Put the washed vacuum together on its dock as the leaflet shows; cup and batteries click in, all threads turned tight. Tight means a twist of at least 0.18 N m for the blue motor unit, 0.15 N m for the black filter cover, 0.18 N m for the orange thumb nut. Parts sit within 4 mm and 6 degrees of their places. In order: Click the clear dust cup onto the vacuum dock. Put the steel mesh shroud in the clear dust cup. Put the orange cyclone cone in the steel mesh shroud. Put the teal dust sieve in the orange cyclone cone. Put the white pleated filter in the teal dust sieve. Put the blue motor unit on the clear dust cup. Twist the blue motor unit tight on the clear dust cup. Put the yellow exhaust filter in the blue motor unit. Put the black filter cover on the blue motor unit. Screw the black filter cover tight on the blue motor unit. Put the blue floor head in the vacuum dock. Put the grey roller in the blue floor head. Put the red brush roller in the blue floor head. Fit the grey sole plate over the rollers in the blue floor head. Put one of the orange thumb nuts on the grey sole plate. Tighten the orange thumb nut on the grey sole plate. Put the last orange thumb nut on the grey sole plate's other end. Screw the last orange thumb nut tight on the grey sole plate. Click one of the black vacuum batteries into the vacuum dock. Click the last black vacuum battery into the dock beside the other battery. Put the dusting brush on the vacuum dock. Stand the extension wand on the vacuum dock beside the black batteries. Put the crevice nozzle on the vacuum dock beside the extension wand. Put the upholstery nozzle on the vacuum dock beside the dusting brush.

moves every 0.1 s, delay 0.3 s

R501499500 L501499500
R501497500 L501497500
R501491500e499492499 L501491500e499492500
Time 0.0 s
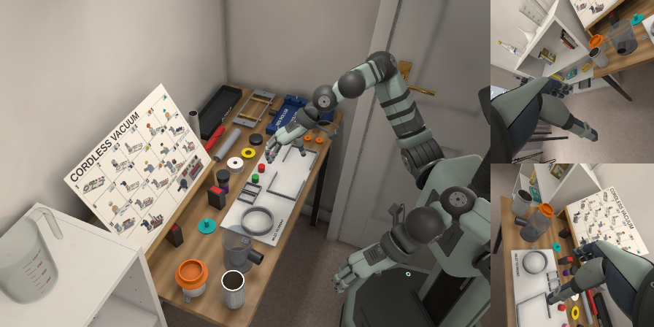C545 R528705460500600500403499478081t513490603i518589604m503590605r489590602e598666512 L560705367499600500597501522081t513510603i518411604m503411605r489410602e636659332

R502483500e499483500 L501484500e499484499
R502477499e499478499 L502477500e499478500
R501473500e500476497 L502473500e500477502
R501474500e500477497 L501474500e500478502
R501479500e499480499 L501479499e499480500
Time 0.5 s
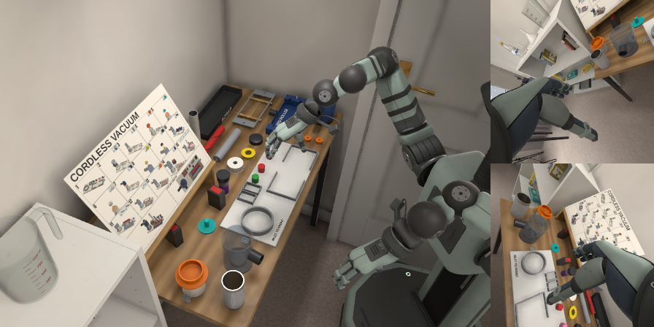C545 R528699460500600500402500478081t513490603i518589604m503590605r489590602e598662512 L560700367499600500597501522081t513510603i518411604m503411605r489410602e636655332

R501480499e499481500 L501481499e499481499
R501480499e499480499 L501480500e499480500
R501479500e499480499 L501479500e499480500
R501482500e499481501 L501482500e499481499
R501489500e498486502 L501489500e498485498
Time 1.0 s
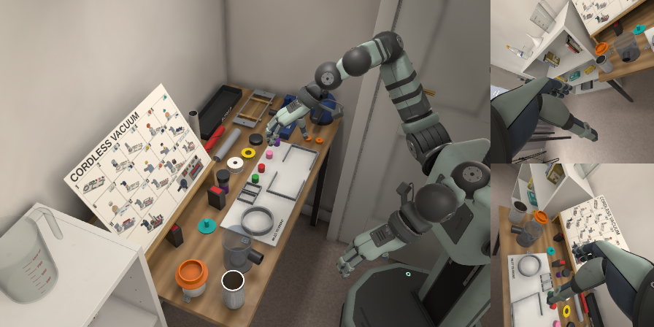C545 R528687460500600499402500478081t513490603i518589604m503590605r489590602e598650511 L560687367499600500597501522081t513510603i518411604m503411605r489410602e637643333

hold
hold
hold
R502498500
L502499500
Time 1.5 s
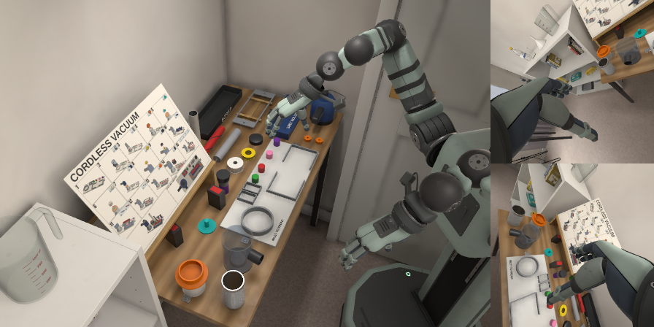C545 R528681460500600500403500478081t513490603i518589604m503590605r489590602e598642512 L560681367499600500597501522081t513510603i518411604m503411605r489410602e636634332

B501501498
B505503489
B511506477
B517510464
B522513453
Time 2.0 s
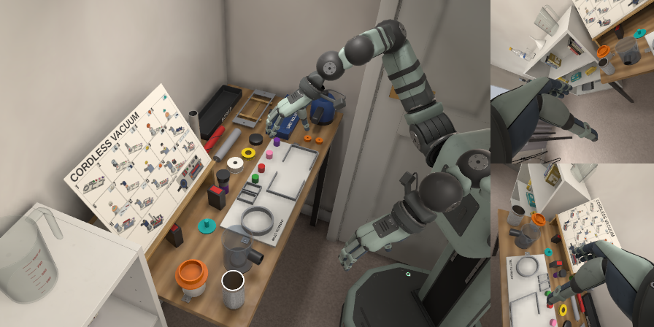C545 R528681461500600499402499478081t513490603i518589604m503590605r489590602e598642512 L560681367499600499598501522081t513510603i518411604m503411605r489410602e636635332

B527516443
B530517435
B533519429
B535519426
B536519425
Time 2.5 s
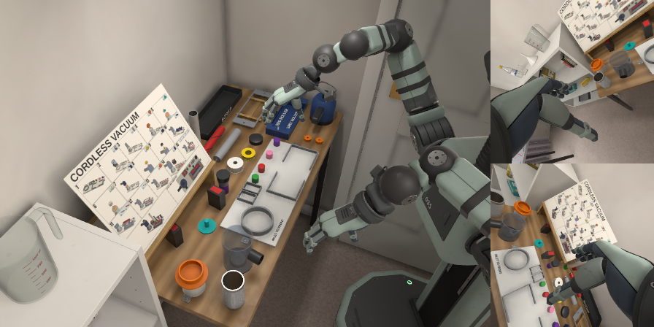C545 R526681474500600500400500495081t513490603i518589604m503590605r489590602e603642513 L541681377499600500600501505081t513510603i518411604m503411605r489410602e614635329

B535519426
B533519429
B531517434
B527515442
B522513452
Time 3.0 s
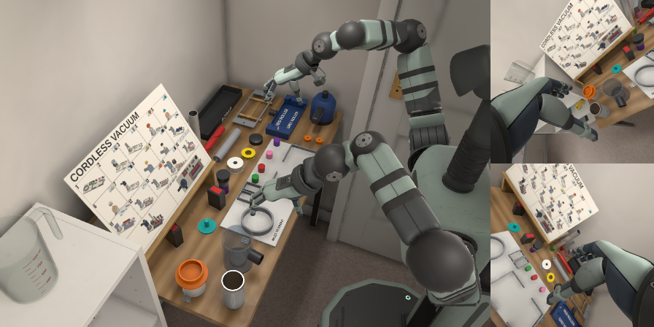C545 R527681497500600500403500523081t513490603i518589604m503590605r489590602e612642512 L515682399499600500597500477081t513510603i518411604m503411605r489410602e572635333

B517510463
B511507476
B505503489
hold
hold
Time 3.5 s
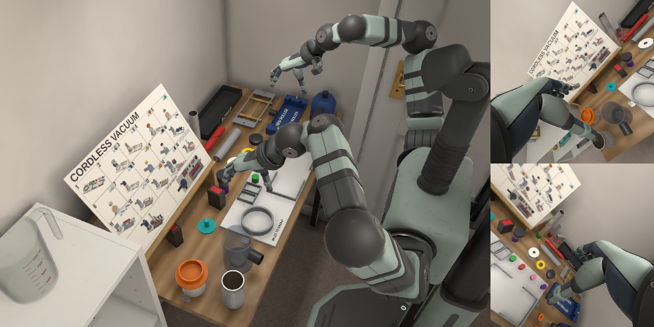C545 R532681511500600500409500541081t513490603i518589604m503590605r489590602e619642510 L502682417499600500591500459081t513510603i518411604m503411605r489410602e543635343

hold
hold
hold
hold
hold
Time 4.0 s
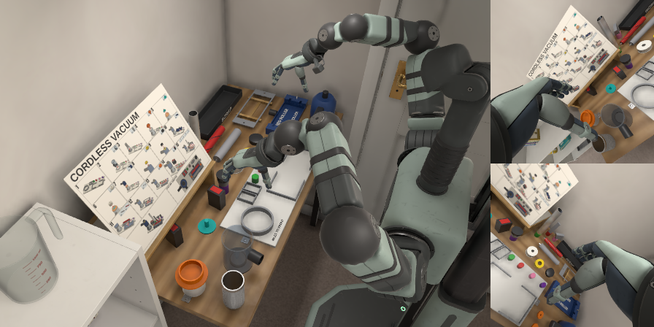C545 R533681512499600500409499542081t513490603i518589604m503590605r489590602e620642510 L502681418499600500591501458081t513510603i518411604m503411605r489410602e540635344

hold
Lt500502499i500498499
Lt500507497i500491496m500495498r500498499
Lt498514493i500484491m500487493r500492496
Lt500518488i500482488m500485490r500486491
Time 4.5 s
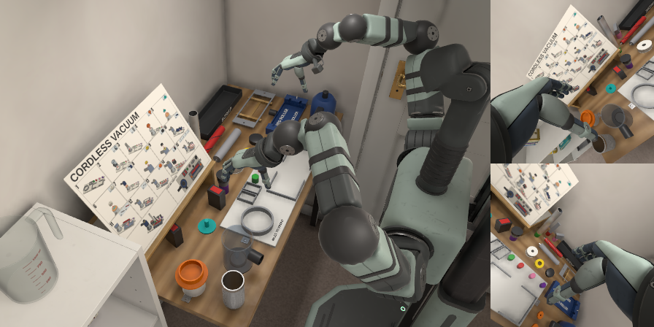C545 R533681512499600500409500542081t513490603i518589604m503590605r489590602e620642510 L501681418499600500591501458081t513510603i518411604m503411605r489410602e540635345

Lt498514489i500486489m500485489r500485489
Lt500508492i500491492m500490492
Lt501503496i500495495m500494495r500492494
Li500498497r500495496
Lt501500500i500503502m500501501r500500501
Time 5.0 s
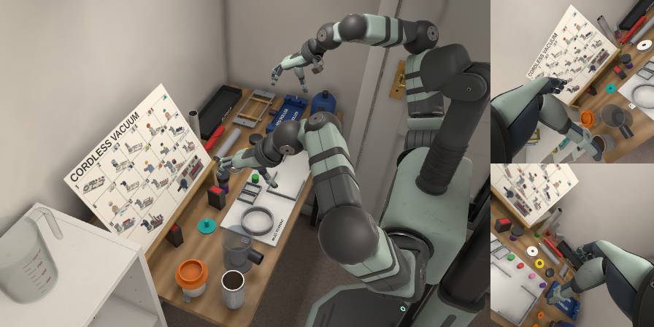C545 R533681512499600500409500542081t513490603i518589604m503590605r489590602e620642510 L501681418499600500591501458081t512529592i518393594m503394595r489396593e540635345

L496499499t500497503i500509506m500505504r500505504
L490499498t500493506i500507505m500509507r500505504
L487510498i500506505m500505504r500506504
L487524499t500497502i500504503m500505504r500505504
L490537500500501500500m500503502r500505503
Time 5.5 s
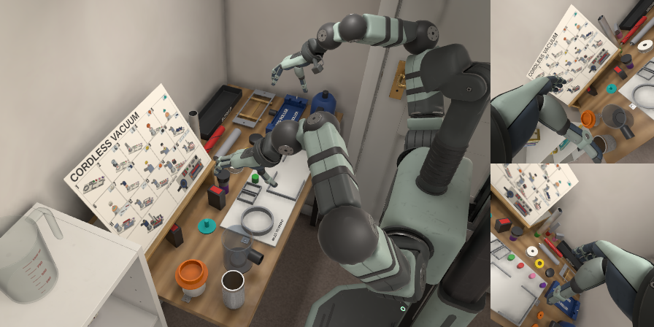C545 R533681512499600500409500542081t513490603i518589604m503590605r489590602e620642510 L500681418499600500591501458081t513529591i518395594m503393594r489393591e540635345

L493546500500503500500t500500501m500503502r500503502
L497549499500504500500t500498501
L499550498501505500500t500498501
L501550498501506500500t500497502e478524496
L501550498500506500500t500499501e478525498
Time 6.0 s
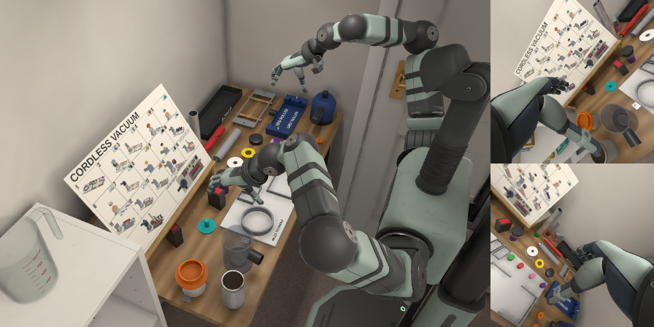C545 R533681512499600500409500542081t513490603i518589604m503590605r489590602e620642510 L494696419499600500590500456081t513525595i518400598m503399599r489400596e533640344

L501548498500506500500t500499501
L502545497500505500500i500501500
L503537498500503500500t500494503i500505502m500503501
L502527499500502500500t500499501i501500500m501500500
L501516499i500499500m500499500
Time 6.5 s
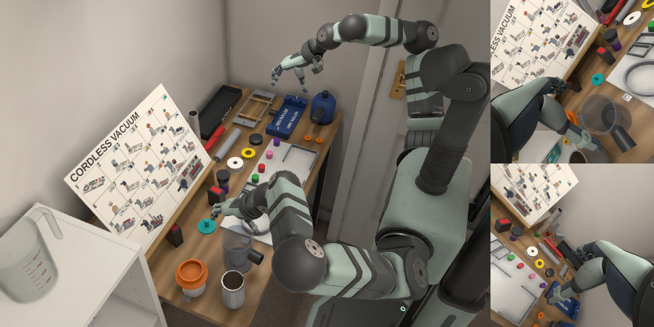C545 R533681512499600500409500542081t513490603i518589604m503590605r489590602e620642510 L494726418500600500584500446081t513522597i518401598m503400599r489400596e522652342

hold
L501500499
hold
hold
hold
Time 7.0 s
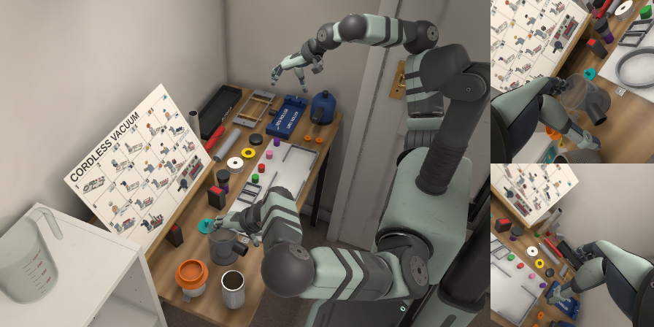C545 R533681512499600500409500542081t513490603i518589604m503590605r489590602e620642510 L494737417500600500583500444081t513520598i518401599m503400600r489400596e518658343

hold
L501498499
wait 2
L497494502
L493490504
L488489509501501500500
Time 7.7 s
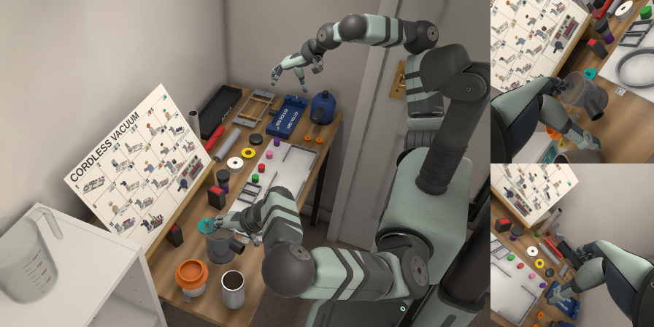C545 R533681512499600500409500542081t513490603i518589604m503590605r489590602e620642510 L494736417500600500583500444081t513520598i518401599m503400600r489400596e518658343

L483492513
L480499515500501500500
L479505515
L484510511500501500500e491511512
L491511505
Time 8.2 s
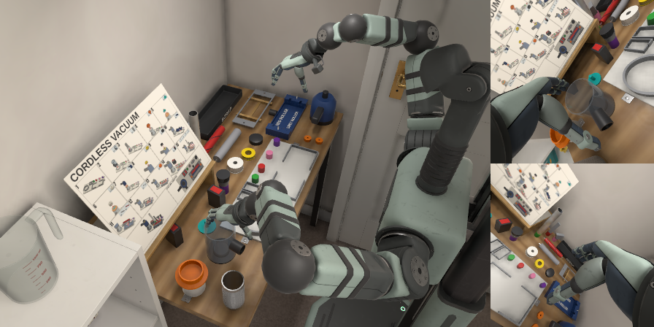C545 R533681512499600500409499542081t513490603i518589604m503590605r489590602e620642510 L489733421500600501583500444081t513520598i518401599m503400600r489400596e518657345

L497506502501500500500
L500501500
L501500499
hold
hold
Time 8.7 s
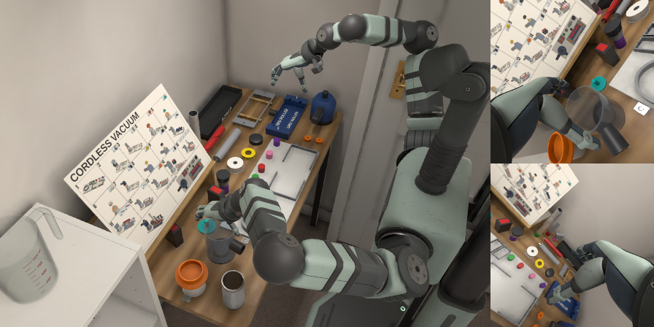C545 R532681512499600500409500542081t513490603i518589604m503590605r489590602e620642510 L481737426500600500582500442081t513520598i518401599m503400600r489400596e515660351

hold
L501506499t500498500i500502501m500502500r500502501
L501512499t500491504i500507503m500504501
L500515499t500498501i500502501m500502500
L500513499t500490504i500506502m500503501
L501508499499500500500t500483504i500509503m500505501
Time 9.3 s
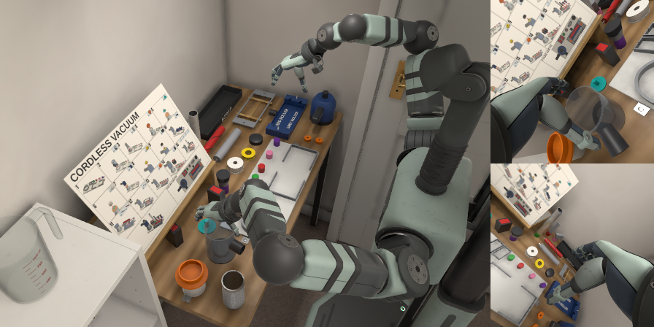C545 R533681512499600500409500542081t513490603i518589604m503590605r489590602e620642510 L481738426500600501582500443081t513520598i518401599m503400600r490400596e514661351

Lt501478505i500512504m500506502
Lt500509497i500494498m500498500
Lm500496500r500500501
Lt500510496m500500502r500504503
Lm500503503
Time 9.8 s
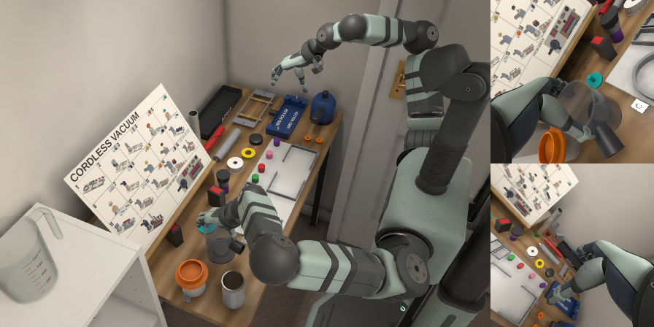C545 R533681512499600500409500542081t513490603i518589604m503590605r489590602e620642510 L481743426500600500582499442081t512507603i518409602m503407601r490402597e513663352

Lm500505503r500506503
Lm500505503r500505503
Lm500506501r500505502
Lm500506501r500505501
Lt500500501i500502501m500501500
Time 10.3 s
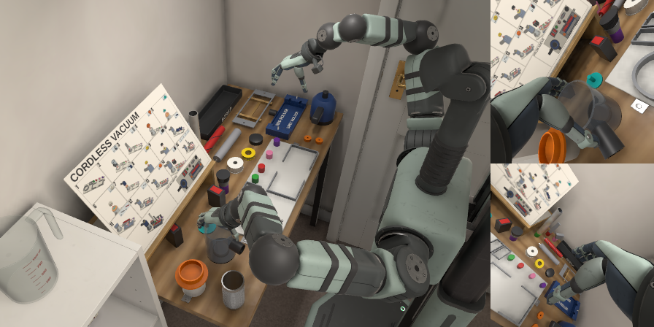C545 R533681512499600500409500542081t513490603i518589604m503590605r489590602e620642510 L481744426500600500582499442081t512518599i518403600m503407604r490406600e513664352

Lt500489504i500507503m500503501
Lt501476506i500515505m500507501
Lt501467505i500519505m500511501r500501500
Lm500511501
Lt500473502i499514503m500513500r500502500
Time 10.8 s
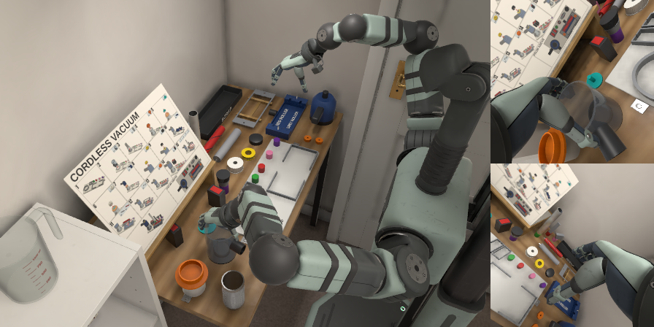C545 R533681512499600500409500542081t513490603i518589604m503590605r489590602e620642510 L481744426500600500582499442081t512518599i518404600m503412605r490412602e513664352

hold
hold
L502491500
L504482502
L509475508501498501500
L517473514500496501500
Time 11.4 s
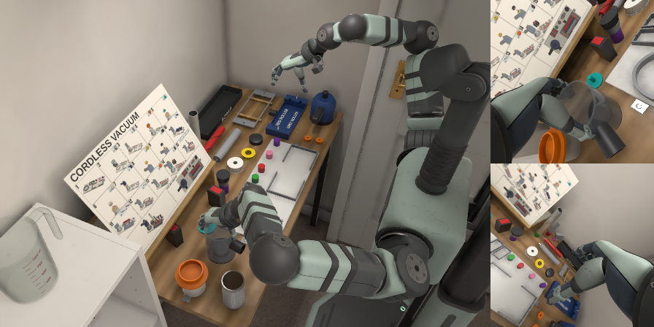C545 R533681512499600500409500542081t513490603i518589604m503590605r489590602e620642510 L481743426501600499582499442081t513508603i517410603m503412605r490415602e513663352

L526475521500495500500i500516504m501515501
L532481526500494500500t499476501r500505501e509484534
L535488529500493500500e510487541
L535494530500492500500e512489545
L533500528500493500500t498477501i499519504m501517501
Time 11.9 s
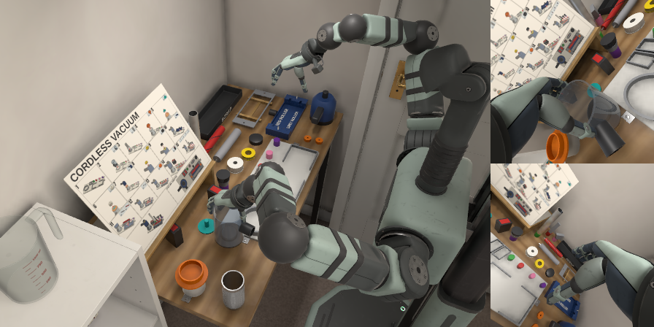C545 R533681512499600500409500542081t513490603i518589604m503590605r489590602e620642510 L490731434500600500585500448081t513506604i518408602m503411605r490414602e517655358

L529505524500495500500
L520509516
L512511509500499500500
L506507503
hold
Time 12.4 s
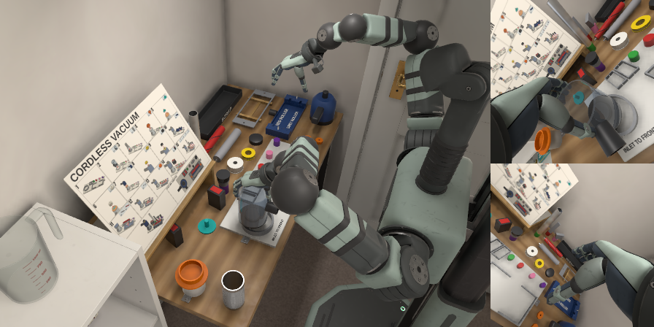C545 R533681512499600500409500542081t513490603i518589604m503590605r489590602e620642510 L506730448500600500591500457081t513506604i518409602m503411605r489415602e524650380

hold
hold
hold
L502499497502501501500t497476501i499517504r501503501
L504500495503502503500
L504500495504502503500
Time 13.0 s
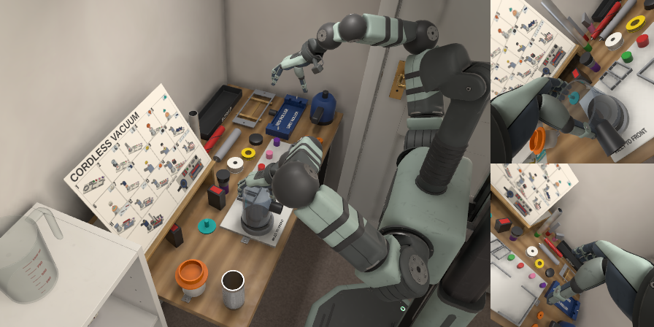C545 R533681512499600500409500542081t513490603i518589604m503590605r489590602e620642510 L509734451500600500591500458081t513508604i518409602m503411605r489415602e525651385

L504500495503502503500
L503502496
L502503498
L502502498
L502501497
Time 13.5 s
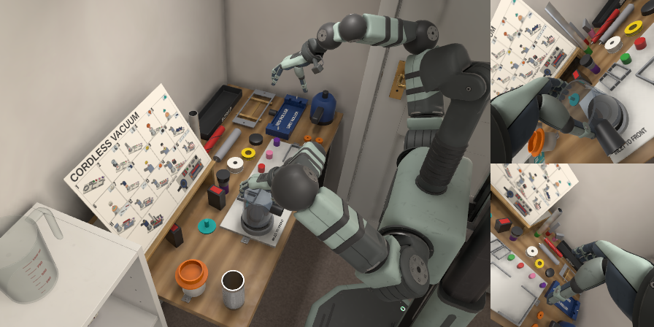C545 R533681512499600500409500542081t513490603i518589604m503590605r489590602e620642510 L510734449496600504589505456081t512507604i518409602m503411605r490415602e524650383

L502500497
L502500497500500499500t500478501i499518504m502517500
L500501499499501498500
L498502501498501497500
L495503503497500496500
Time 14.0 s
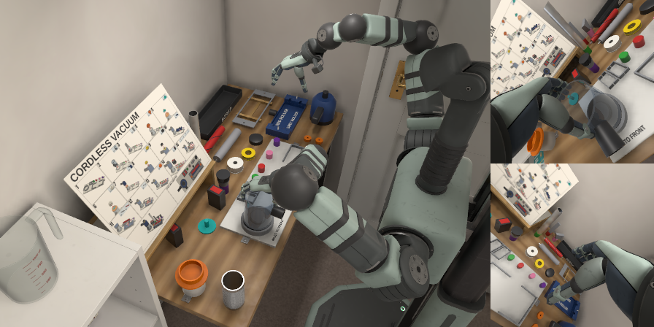C545 R533681512499600500409500542081t513490603i518589604m503590605r489590602e620642510 L511735449496600504589506456081t511507603i518409602m503411605r490415603e524651383

L495502504497500496500
L497501502498500497500
hold
hold
hold
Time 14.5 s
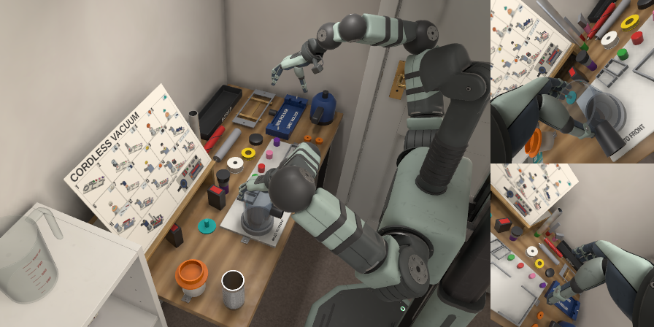C545 R533681512499600500409500542081t513490603i518589604m503590605r489590602e620642510 L509737450501600500589499455081t512506604i518409602m504411605r490415603e523652384

hold
L501504500t500472501i498522504m501519501r500505501
L501510500t501461498i498528504m501523500r500506501
L501514499t501459498i498529504
L501514499m501523500
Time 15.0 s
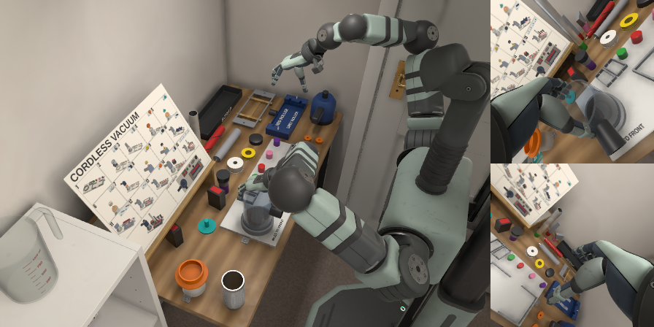C545 R533681512499600500409500542081t513490603i518589604m503590605r489590602e620642510 L509737450503600499589497455081t512507604i518409602m504411605r490415603e523653384

L502516498i498529504r500506501
L502521498t502455496i499527504m500518500e493515506
L502521499
Li500527504
L501521499
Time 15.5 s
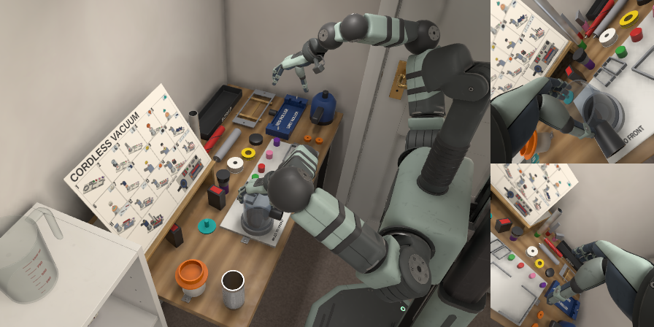C545 R533680512499600500409499542081t513490603i518589604m503590605r489590602e620642510 L509741450501600500589499455081t512507604i517410602m503412605r489416603e522655386

hold
L500520499t503458497i500526505m501518501r501506501
L500514499t503466499i500522505m501516501r501505501
L500508499t503471501i500519505m501515501r501504501
L500501500t502474501i500517504m501514501
L500496500t502477501i500516504m501513501r501503500
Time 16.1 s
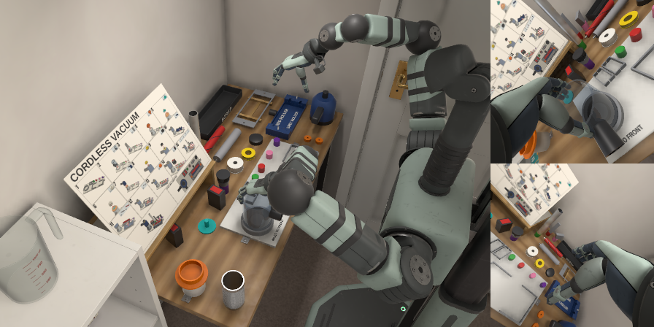C545 R534680511499600500409499542081t513490603i518589604m503590605r489590602e619642510 L509741450502600501589499455081t511506604i517408602m502410605r489415603e521656385

L501494499t501479502i500514504m501511501
Lt501480502i500512504
L502495500t500481502m501510501
Li499512504
Lt500482502m500510501
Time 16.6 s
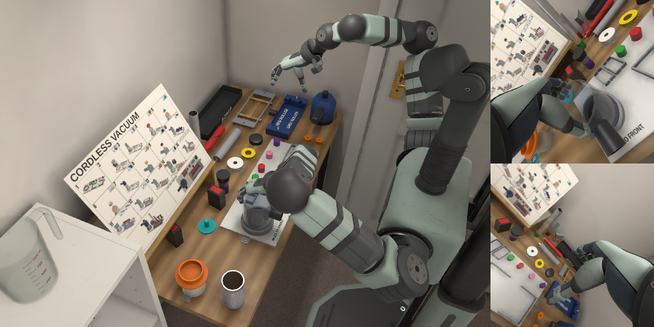C545 R532681512500600500409500542081t513490603i518589604m503590605r489590602e619642510 L509740450502600500589498455081t512507604i518408602m503411605r489415602e522655385

L501497500
L500499499t500486502i500510503m500507501
Lt500495501i500503501m500502500r500501500
L500499499500500500500t500501500i501500500m501500500r500499500
Li500499500m500499500
Lr500499500
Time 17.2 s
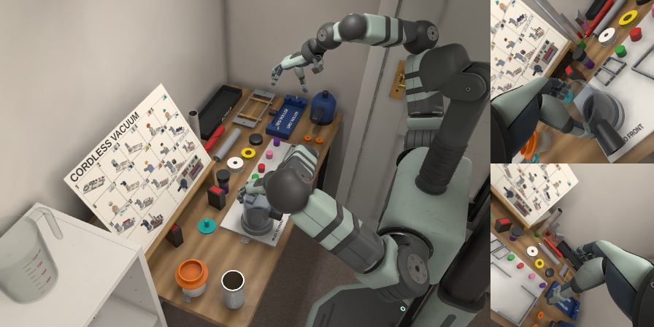C545 R533681512499600500409500542081t513490603i518589604m503590605r489590602e620642510 L509740450502600500589498455081t512508604i518407602m503410605r489415602e522655385

Lt500499500i500500499m500499499r500498500
Lt500501500i500498498m500497498r500497500
Lt501506498i500494495m500494496r500491497
Lt501509496i500494496
Lt501506497i500497498m501498499
L501499498t500503498m501499500r501497498
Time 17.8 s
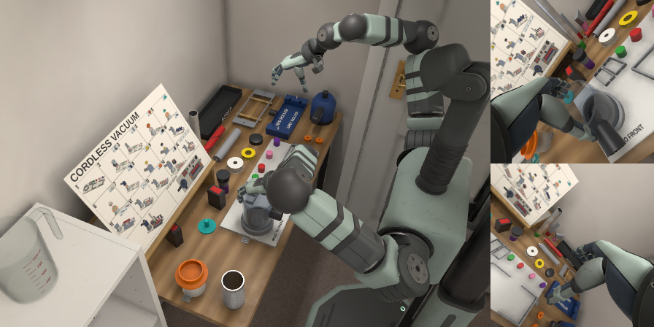C545 R533681512499600500409500542081t513490603i518589604m503590605r489590602e620642510 L509740450502600500589498455081t512511603i518404600m503407604r489412602e522655385

L501492498i500501501r501498499
L501485499
L501482499i500502502
L500483499i500503502
L500489499i500503502
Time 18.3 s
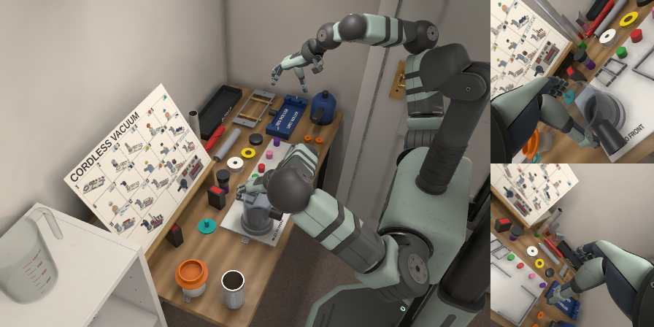C545 R533681512499600500409500542081t513490603i518589604m503590605r489590602e620642510 L509739450502600500589498455081t512518600i518400597m503403602r490404599e522654384

hold
Lt500499500
hold
hold
hold
L501500498
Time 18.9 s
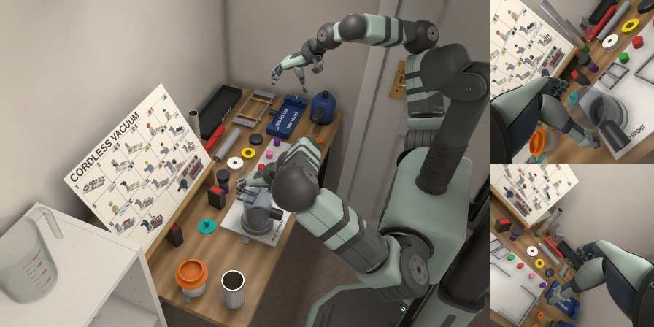C545 R533681512499600500409500542081t513490603i518589604m503590605r489590602e620642510 L509732450502600500589498455081t512518599i518403600m504403602r490403599e524650382

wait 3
Li500501501
Lt500499501i501502502m500501501r500506502
Lt500497503i501505503m501503502r500535500
Lt500494503i502507503m501506503r501558479
Lt500494503i501506503m502506503r501552461
Lr502529459
hold
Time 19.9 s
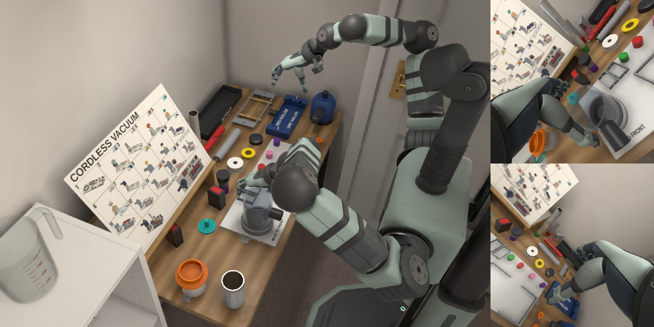C545 R533681512499600500409500542081t513490603i518589604m503590605r489590602e620642510 L509732450502600500589498455081t512517600i519405602m504404602r490414601e524650382

Lm500501500
Lr500500496
L498497495t500497501i500506501m500504500
L495493488t500495501i500507501m500505500
L490490479m500505500
